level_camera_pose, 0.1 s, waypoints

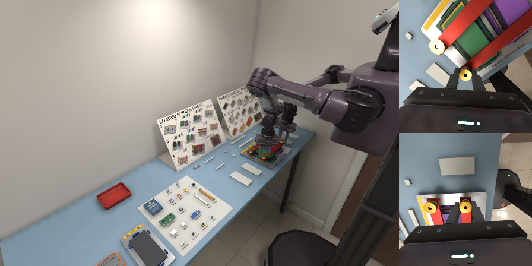R 506 707 1102, 0 100 0, 74 0 -67, 27. L 351 706 948, 0 100 0, 100 0 -3, 29. Base. Camera 774, -1 51 86, 100 1 0
R626677526500600500574500433027 L588677487500600500600500497029 B500500500

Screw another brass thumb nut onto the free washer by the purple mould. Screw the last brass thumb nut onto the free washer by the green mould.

R626677526500600500495500400021 L588677487500600500562500421020
